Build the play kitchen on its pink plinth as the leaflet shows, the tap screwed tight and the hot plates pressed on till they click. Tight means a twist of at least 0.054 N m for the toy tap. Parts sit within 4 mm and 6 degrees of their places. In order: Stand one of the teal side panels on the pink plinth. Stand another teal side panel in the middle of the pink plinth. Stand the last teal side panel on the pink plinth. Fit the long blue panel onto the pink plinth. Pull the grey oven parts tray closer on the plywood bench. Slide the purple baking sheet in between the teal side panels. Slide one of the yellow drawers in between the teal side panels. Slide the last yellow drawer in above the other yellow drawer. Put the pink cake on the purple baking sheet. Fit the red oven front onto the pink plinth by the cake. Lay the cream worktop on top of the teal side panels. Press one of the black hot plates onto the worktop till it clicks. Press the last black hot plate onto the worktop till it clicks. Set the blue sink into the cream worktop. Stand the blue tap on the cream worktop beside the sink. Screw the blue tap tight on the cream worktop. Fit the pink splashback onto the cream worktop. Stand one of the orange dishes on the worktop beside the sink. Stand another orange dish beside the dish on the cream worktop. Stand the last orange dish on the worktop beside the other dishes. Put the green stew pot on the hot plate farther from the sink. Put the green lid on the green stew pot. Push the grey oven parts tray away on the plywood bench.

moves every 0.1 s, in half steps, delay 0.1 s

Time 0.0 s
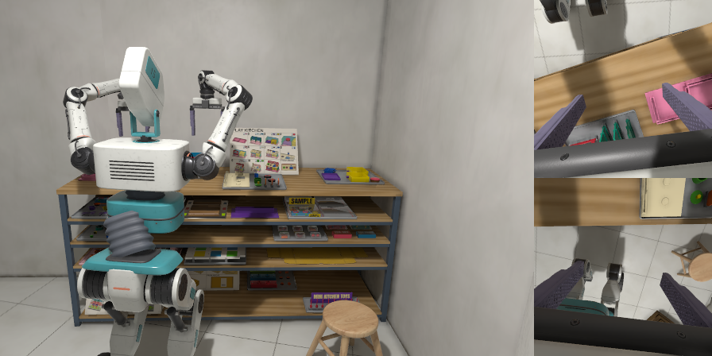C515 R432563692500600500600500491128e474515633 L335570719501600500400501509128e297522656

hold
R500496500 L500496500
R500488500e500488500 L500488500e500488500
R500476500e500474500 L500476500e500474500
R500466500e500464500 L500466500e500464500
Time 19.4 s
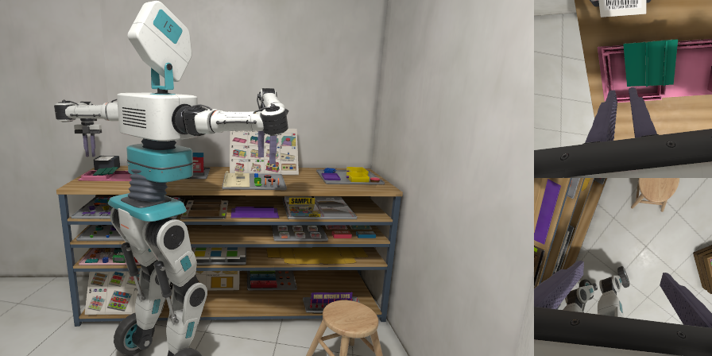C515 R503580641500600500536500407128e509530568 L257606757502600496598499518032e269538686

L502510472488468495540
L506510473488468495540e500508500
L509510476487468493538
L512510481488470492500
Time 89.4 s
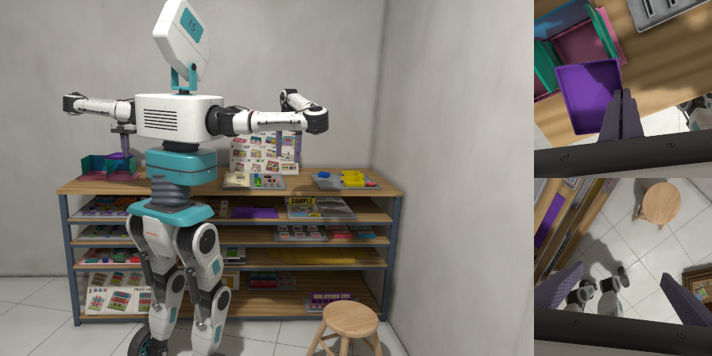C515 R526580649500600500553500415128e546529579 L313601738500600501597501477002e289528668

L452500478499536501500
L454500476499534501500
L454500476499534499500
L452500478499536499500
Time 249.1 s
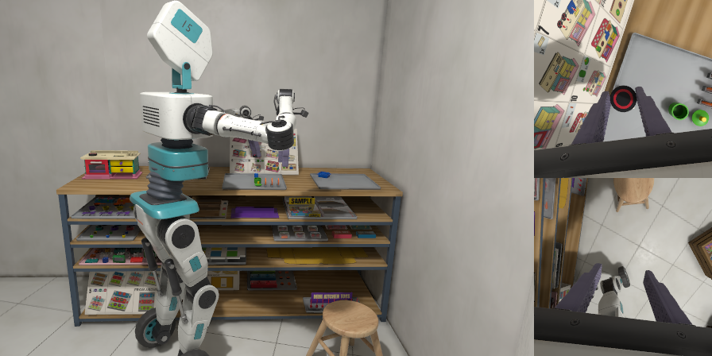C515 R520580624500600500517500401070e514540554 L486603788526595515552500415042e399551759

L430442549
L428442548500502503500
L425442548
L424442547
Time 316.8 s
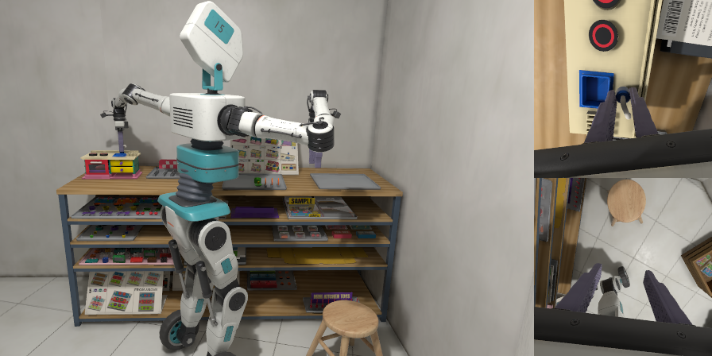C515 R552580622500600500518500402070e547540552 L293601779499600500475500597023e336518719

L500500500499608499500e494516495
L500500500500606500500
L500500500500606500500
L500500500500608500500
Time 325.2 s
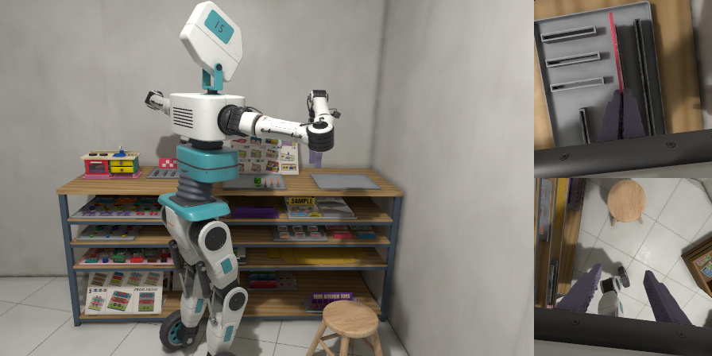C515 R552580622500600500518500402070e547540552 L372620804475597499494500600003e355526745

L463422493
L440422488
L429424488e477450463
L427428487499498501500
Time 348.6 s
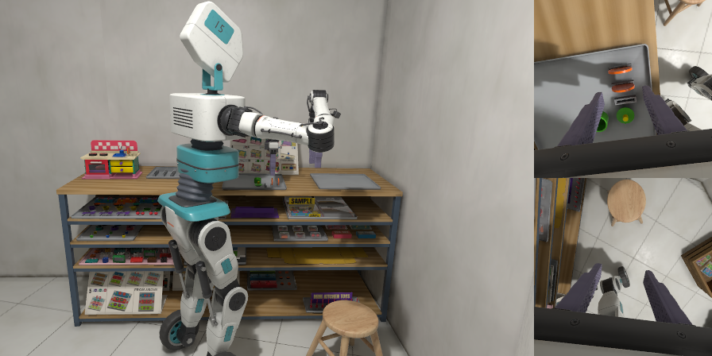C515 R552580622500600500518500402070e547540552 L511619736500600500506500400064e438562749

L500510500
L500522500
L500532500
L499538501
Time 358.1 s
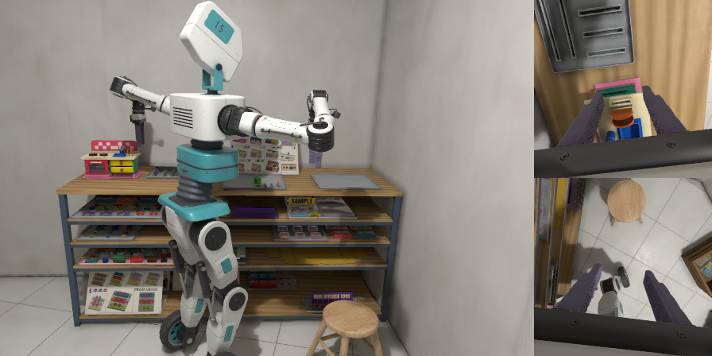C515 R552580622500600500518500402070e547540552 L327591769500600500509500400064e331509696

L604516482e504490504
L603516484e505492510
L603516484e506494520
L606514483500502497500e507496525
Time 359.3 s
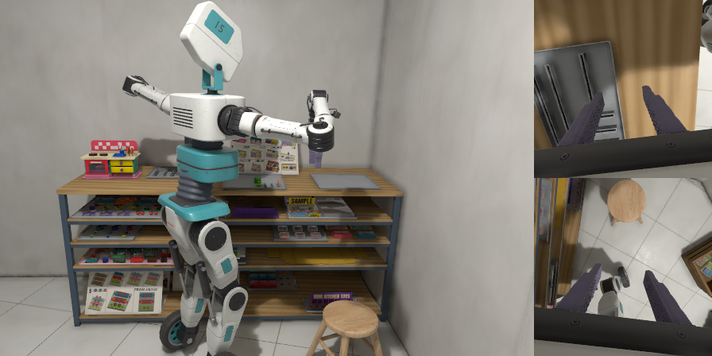C515 R552580622500600500518500402070e547540552 L397601759499600500508500400064e339509719

L603516481
L603516481
L603516481
L603514481
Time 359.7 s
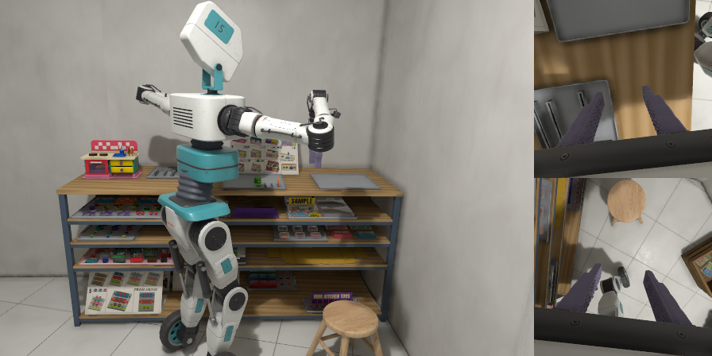C515 R552580622500600500518500402070e547540552 L419604756500600500507500400064e348521737

L604514479
L604514479
L603516478e606584541
L603516478e610564531
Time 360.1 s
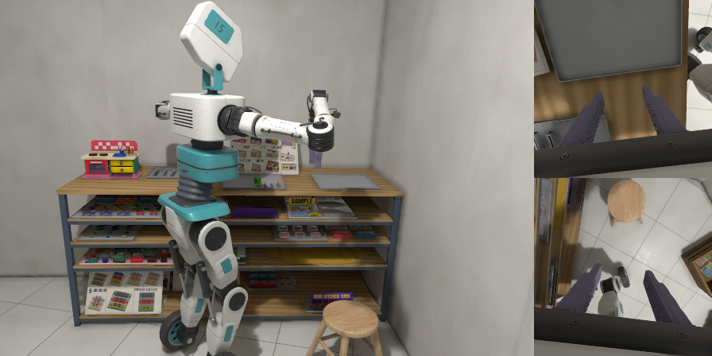C515 R552580622500600500518500402070e547540552 L442608752500600499508499400064e367543753

L603514478e613556520
L603514478501502499500
L603516478
L603516478
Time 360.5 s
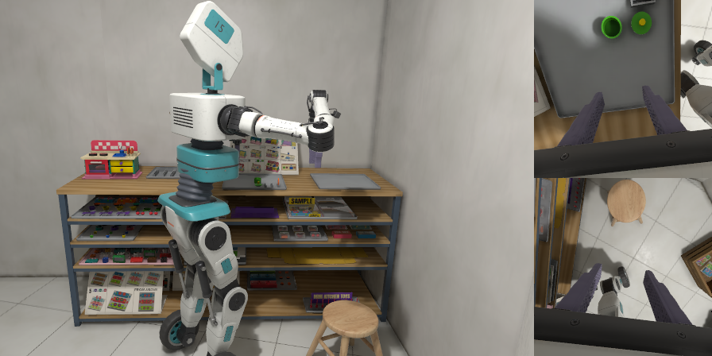C515 R552580622500600500518500402070e547540552 L465611748500600499507499400064e392556758

L601514477
L601514477
L601514477
L602516475501502499500
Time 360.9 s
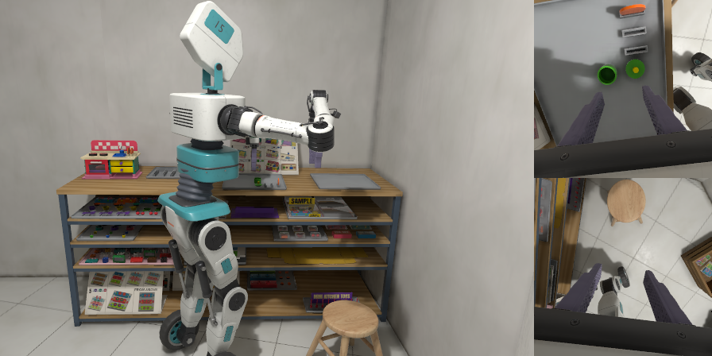C515 R552580622500600500518500402070e547540552 L488614743500600499507500400064e416562756

L603516478
L595514480
L583512481
L559508487
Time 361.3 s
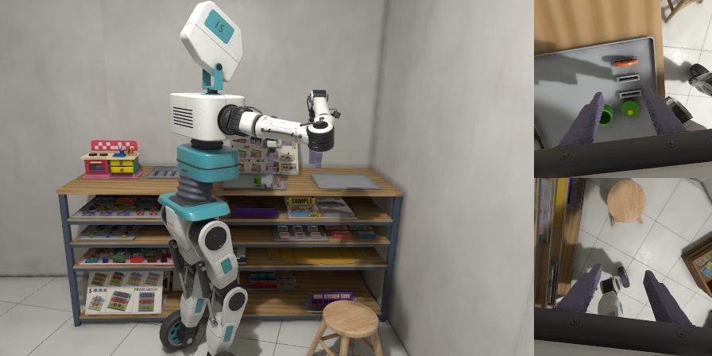C515 R552580622500600500518500402070e547540552 L510618738499600500506500400064e438562749

L537506493
hold
L504500501
hold
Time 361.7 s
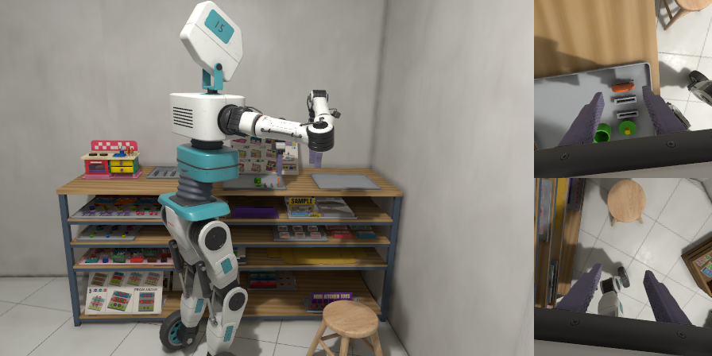C515 R552580622500600500518500402070e547540552 L519619737499600500506500400064e446561745

hold
L500512500
L500522500
L500532500
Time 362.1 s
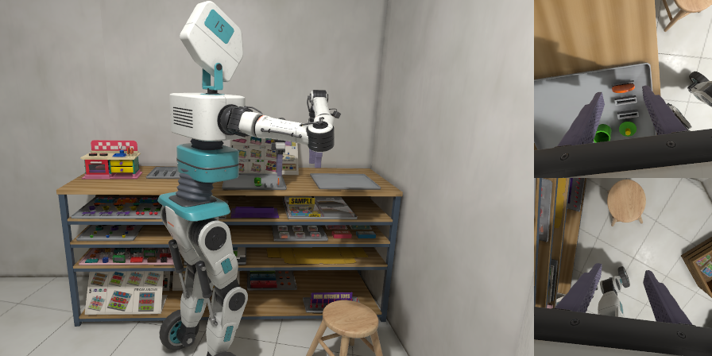C515 R552580622500600500518500402070e547540552 L520620737500600500506500400064e445561745

L501536501
L500538500
L500534500
L500528500
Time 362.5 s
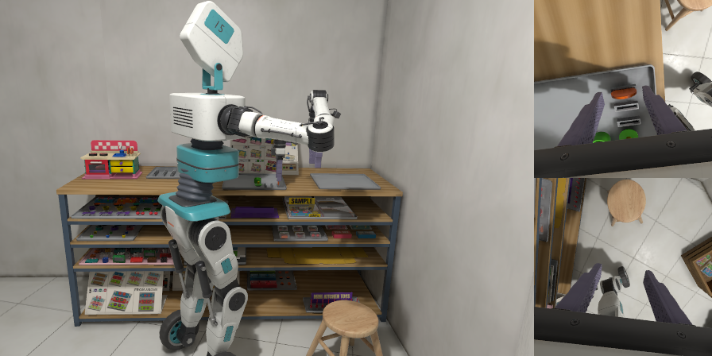C515 R552580622500600500518500402070e547540552 L520627737500600500506500400064e445564744

L500522500500500500500
L500512500
L500504500
hold
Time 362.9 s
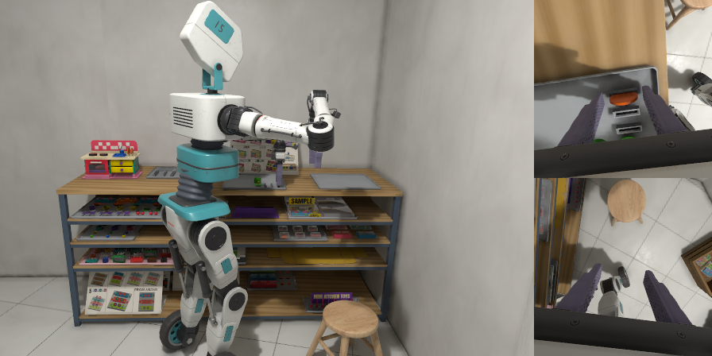C515 R552580622500600500518500402070e547540552 L520632737500600500506500400064e445566743

L500500500500500500460
L500500500500500500460
L500500500500500500460
hold
L500500500500500500460
L500500500500500500490
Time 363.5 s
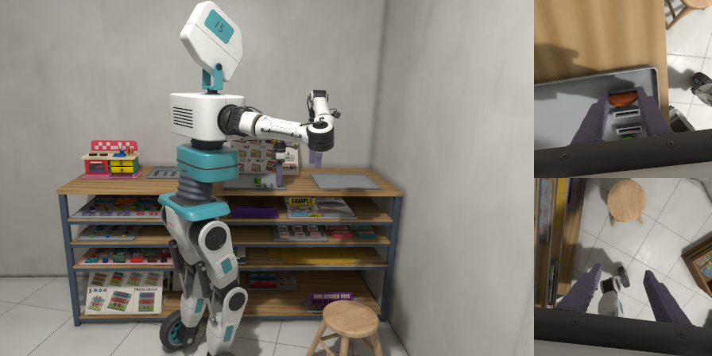C515 R552580622500600500518500402070e547540552 L520632737500600500506500400044e445566743

L500500500500500500490
L500500500500500500490
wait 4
L500486500
L496472502
L472460507
L444456513
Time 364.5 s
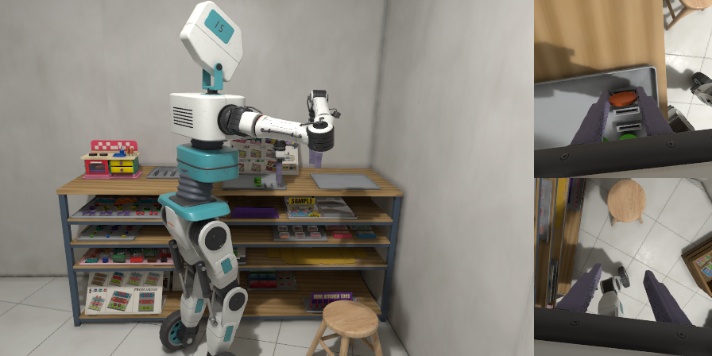C515 R552580622500600500518500402070e547540552 L519629737500600500506500400044e445565744

L419464520
L402476523
L395482525
L393482526499498501500
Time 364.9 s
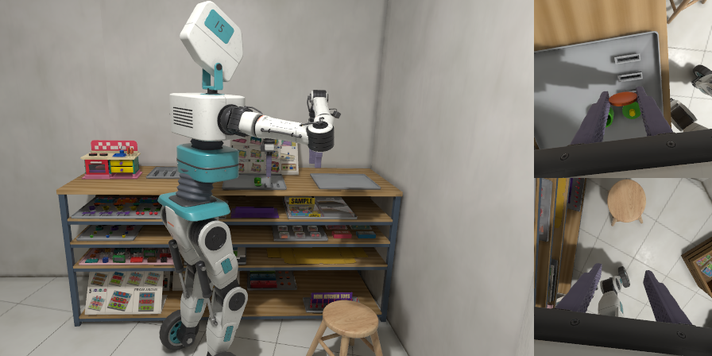C515 R552580622500600500518500402070e547540552 L503621740501600501506501400044e429564752

L393482524
L393480524
L393480524
L393482524
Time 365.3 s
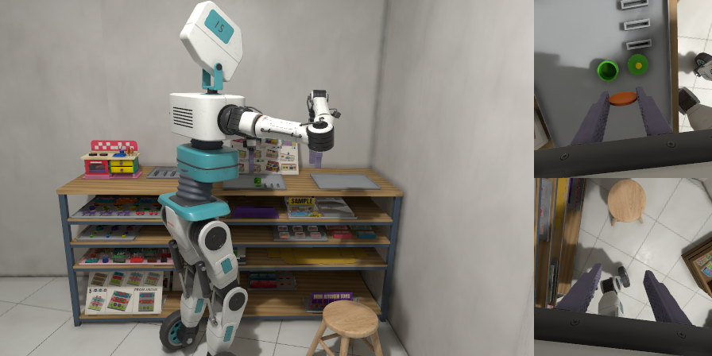C515 R552580622500600500518500402070e547540552 L479617745501600501507501400044e405561758

L393482524
L393480524497498503500
L393480524
L395480522
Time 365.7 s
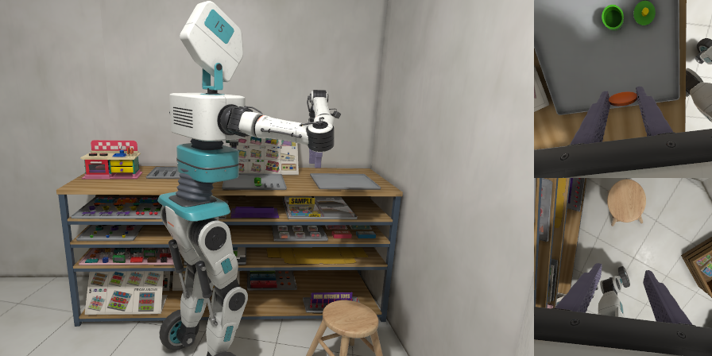C515 R552580622500600500518500402070e547540552 L456613750501600500507500400044e381551757

L395480522
L393480521
L393480521
L395480519
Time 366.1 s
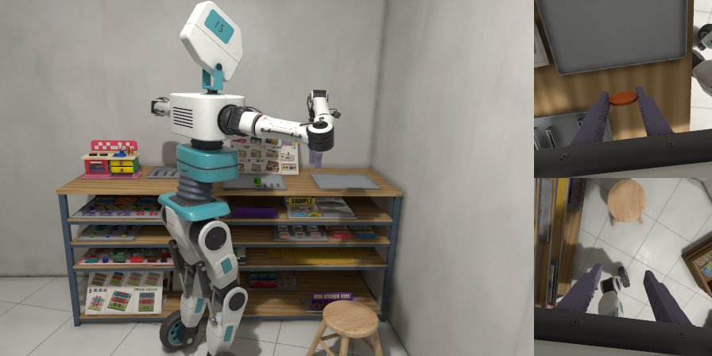C515 R552580622500600500518500402070e547540552 L432608754500600500508500400044e357533747

L396480521
L395480522
L395478522500498500500e456444412
L393478521e463458416
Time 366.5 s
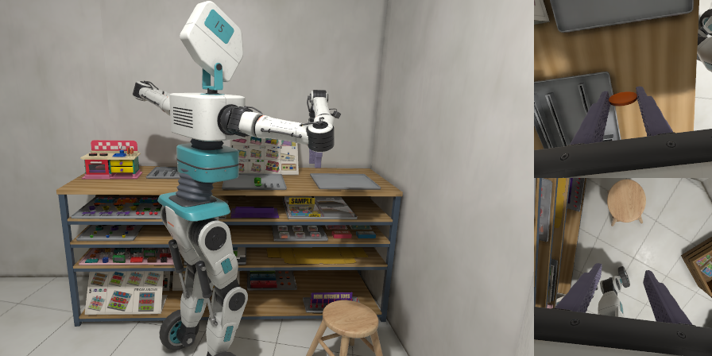C515 R552580622500600500518500402070e547540552 L408604758500600500508500400044e344512729

L393480521e470468423
L393480521500500503500e476474429
L393480518e482484437
L393480518e485492445
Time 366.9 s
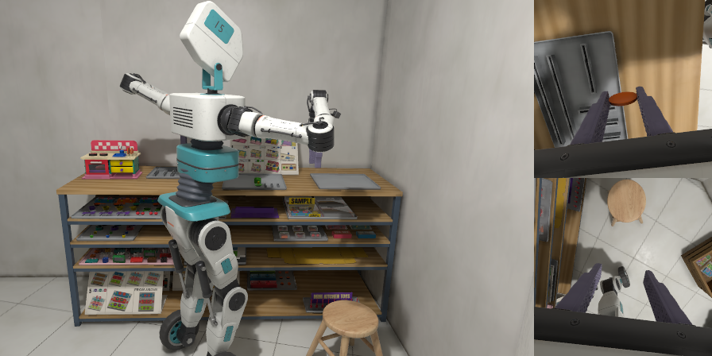C515 R552580622500600500518500402070e547540552 L385599762501600500509500400044e337505710

L395480519499498501500
L395480519
L393480518
L393480518
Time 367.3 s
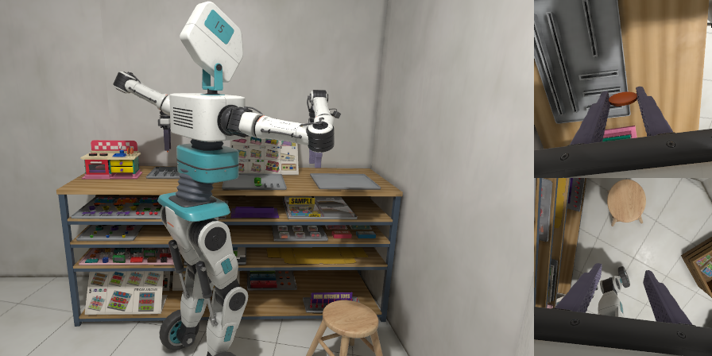C515 R552580622500600500518500402070e547540552 L361594766501600499510499400044e334504700

L394480517
L396480518
L396482518
L396482518
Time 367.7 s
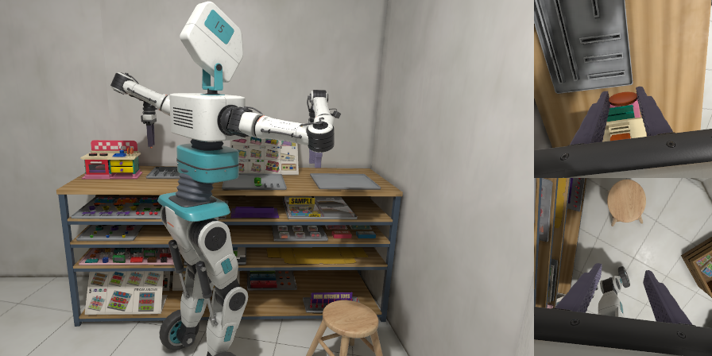C515 R552580622500600500518500402070e547540552 L337590769501600499509499400044e333505696

L406492516e493522513
L425504513501498501500
L458518507
L486526503
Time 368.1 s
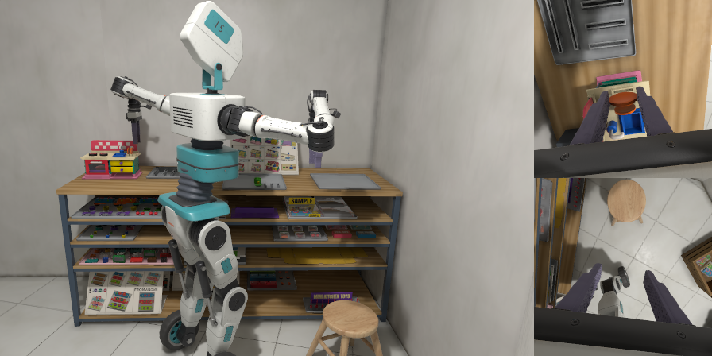C515 R552580622500600500518500402070e547540552 L317588771501600500510500401044e332510699

L499518501
hold
hold
hold
L503510500
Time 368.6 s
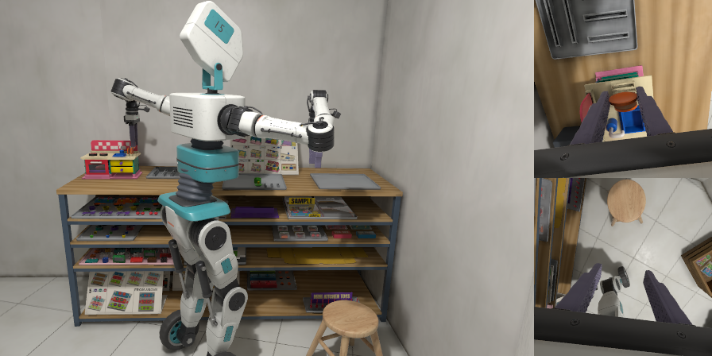C515 R552580622500600500518500402070e547540552 L315592772500600500510500401044e331511700

L503522500
L503532500500502500500
L503534500
L500530500
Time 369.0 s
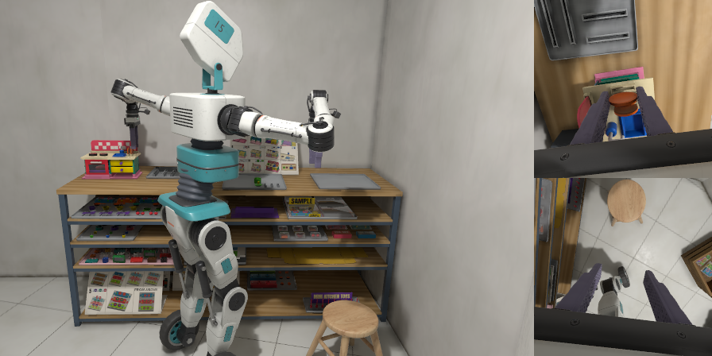C515 R552580622500600500518500402070e547540552 L315596772500600500510500400044e331512700

L500522500
L500516500
L500512500
L500506500
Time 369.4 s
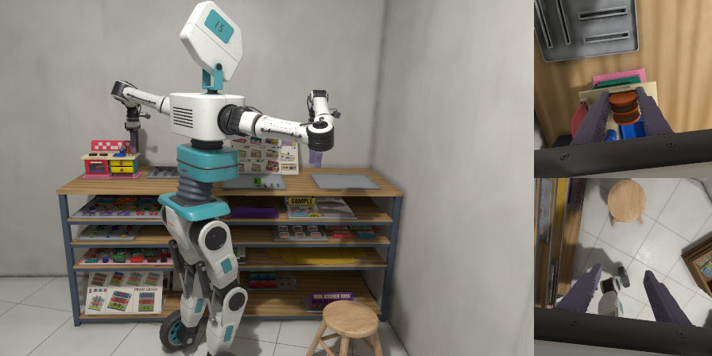C515 R552580622500600500518500402070e547540552 L316601772500600500510500400044e331514701

L500502500
hold
hold
L500500500500500500516
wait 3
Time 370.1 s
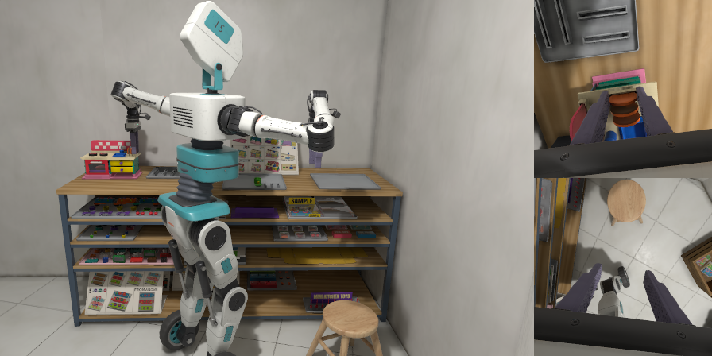C515 R552580622500600500518500402070e547540552 L316602772500600500509500400044e331515701

hold
hold
L500494500
L500482500
L503460500500500500497
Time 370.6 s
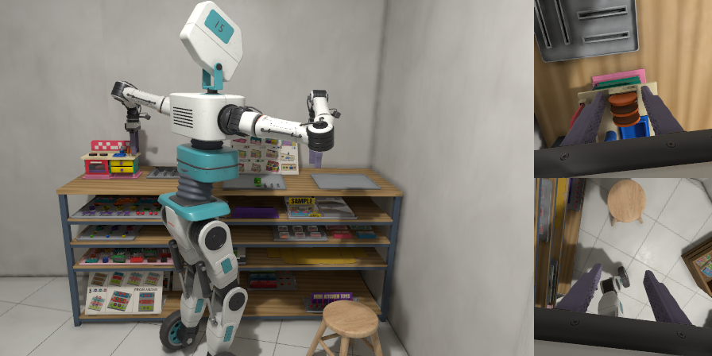C515 R552580622500600500518500402070e547540552 L316602772500600500510500400060e331514701

L506436500
L530442498499496499500
L571474495500488497500
L600504495501484496500e502488489
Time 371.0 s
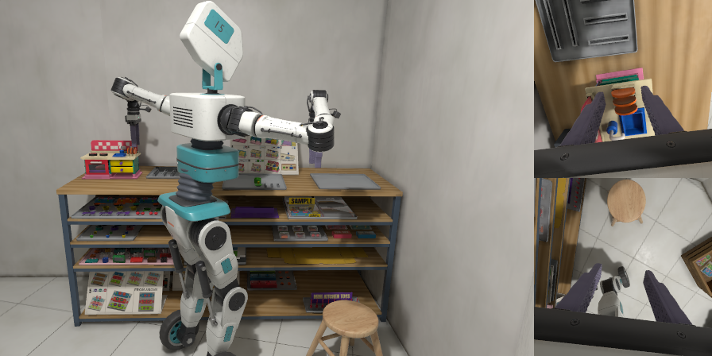C515 R552580622500600500518500402070e547540552 L318591771500600500511500401060e332509699

L607516493500484494500e501496493
L606520492501484493500
L606520492501484493500
L606520492501486493500
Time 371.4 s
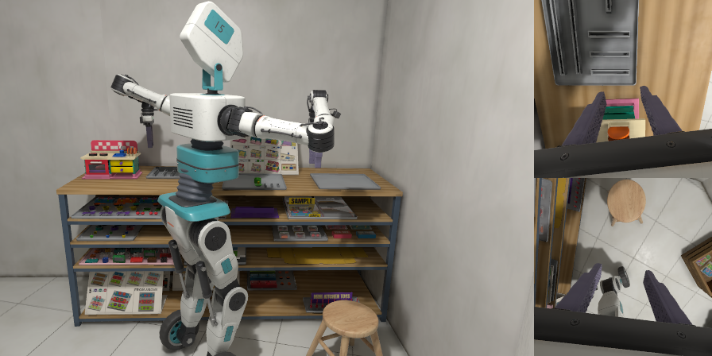C515 R552580622500600500518500402070e547540552 L341593771503600501523500403057e333507698

L606520492501486493500
L606520492501484493500
L606520492501484496500
L606520492503484494500
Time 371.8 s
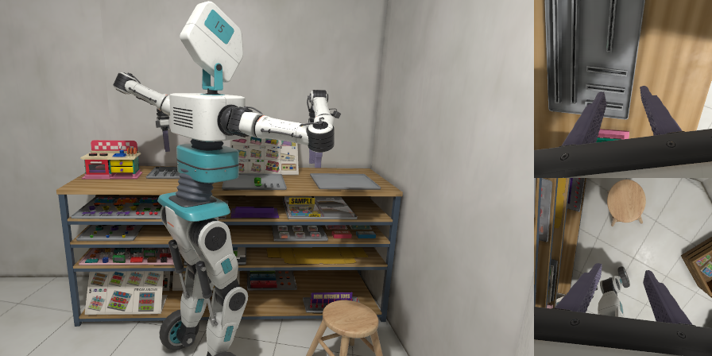C515 R552580622500600500518500402070e547540552 L365597769507600503534500406057e334504702

L606520489501482493500e510508539
L603520489503482494500e512512546
L604520491503484494500e516514553
L606520489503484494500
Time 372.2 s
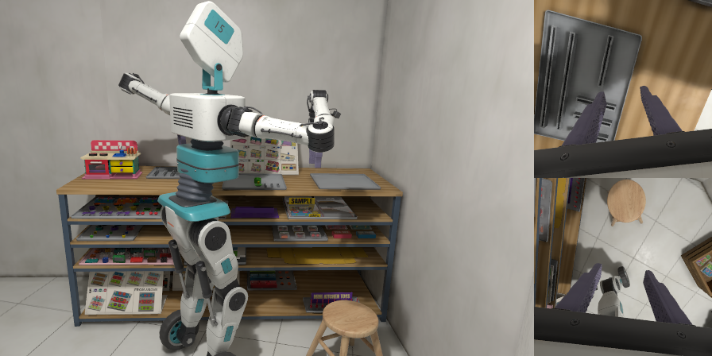C515 R552580622500600500518500402070e547540552 L388602768510599505546500411057e337505712

L604520488503484494500
L604520488503482494500
L604520485503482494500
L604520485503482494500
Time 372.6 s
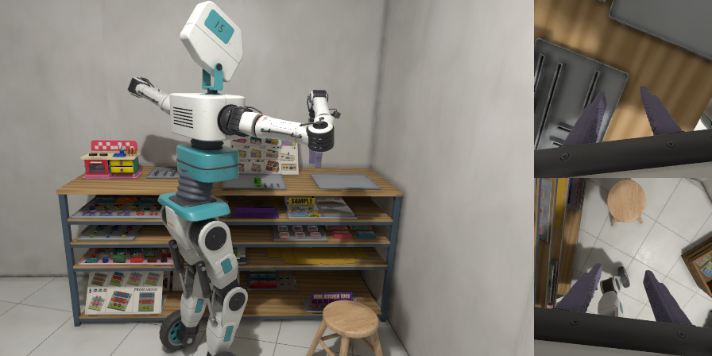C515 R552580622500600500518500402070e547540552 L412606766512599509557500418057e343511727

L603520486504482496500
L603520486505482494500
L603520484505482494500
L603520481504482496500
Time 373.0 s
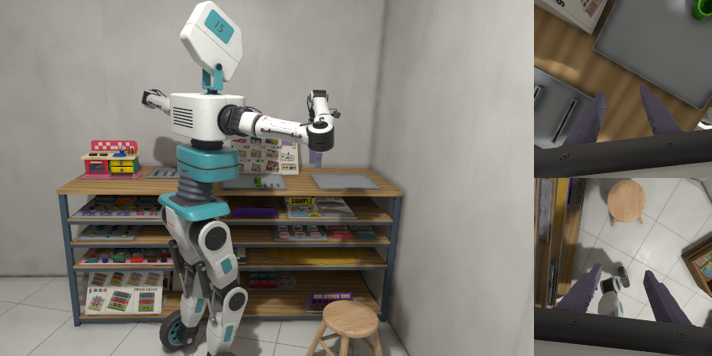C515 R552580622500600500518500402070e547540552 L435611763514598513567500426057e353527743

L603522481504482496500
L603522481504482496500
L601520479504482496500e604578526
L603520478505482494500
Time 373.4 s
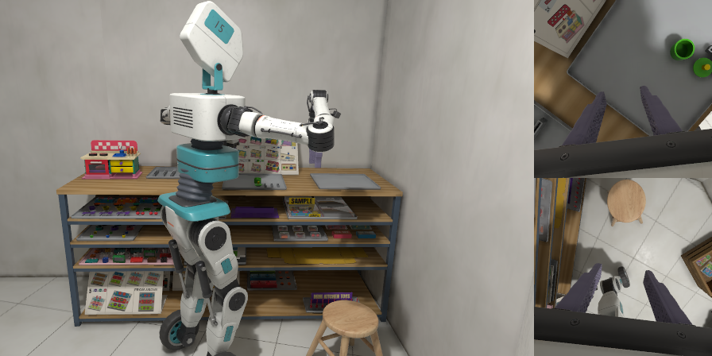C515 R552580622500600500518500402070e547540552 L458616760514597518577500436057e373550754

L601522477505484494500
L597522475504484496500
L588520478506484497500
L570514480504488498500
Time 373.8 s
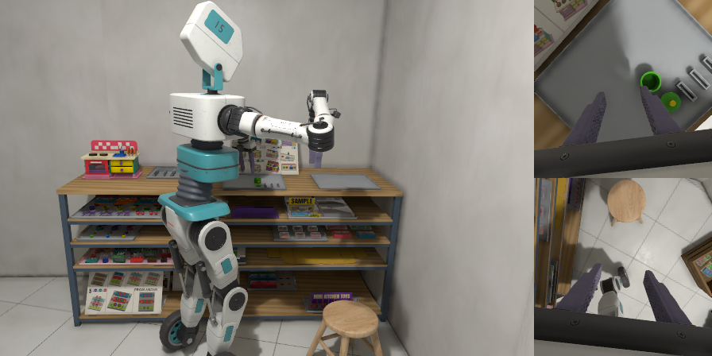C515 R552580622500600500518500402070e547540552 L480621755514596523585500447057e397563757

L546510488503492497500
L524506495
L508502497
hold
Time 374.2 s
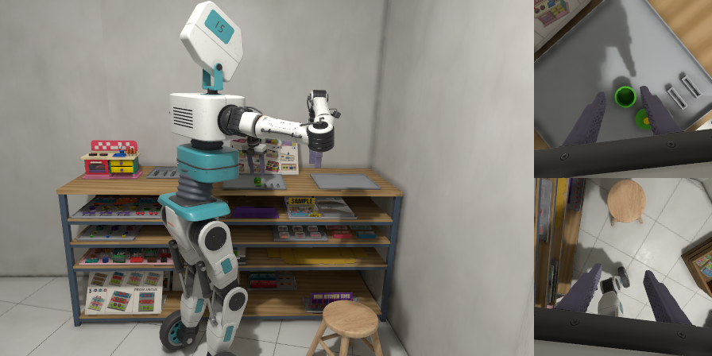C515 R552580622500600500518500402070e547540552 L491623753513596526588500453057e410568755

hold
hold
L500510500
L500520500
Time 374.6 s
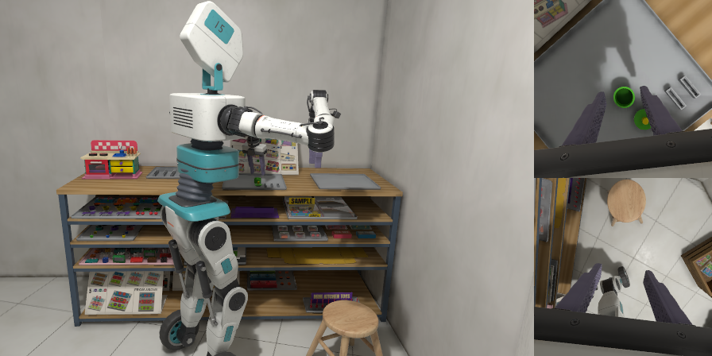C515 R552580622500600500518500402070e547540552 L491623753514596526588500453057e410568755

L499534499
L500544497
L501538499
L500524500
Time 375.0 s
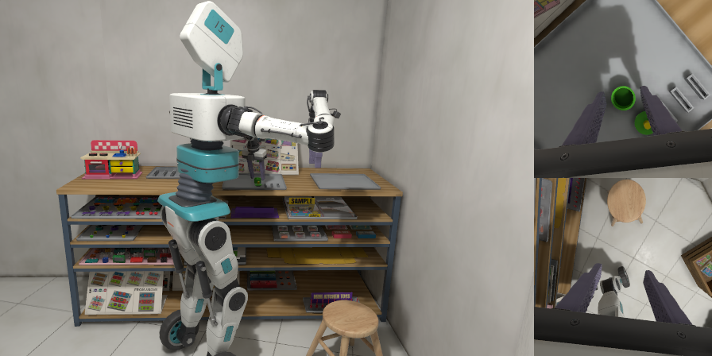C515 R552580622500600500518500402070e547540552 L491631752514596526588500453057e409571753

L500512500
hold
L500500500
L500500500500500500460
L500500500500500500460
L500500500500500500460
